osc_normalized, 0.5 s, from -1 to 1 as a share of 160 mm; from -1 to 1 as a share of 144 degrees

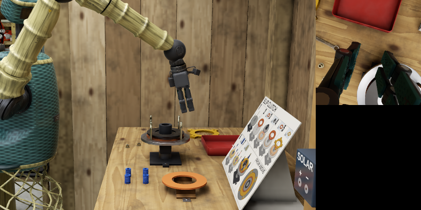R 780 -69 198, 22 12 -97, 17 -98 -8, 38. Base. Camera 881 -1688 512, -13 97 -19, 99 14 1

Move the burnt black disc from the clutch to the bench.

[-0.245, -0.762, 0.155, 0.025, -0.042, 0.001, 0.32, 0.000, 0.000, 0.000]
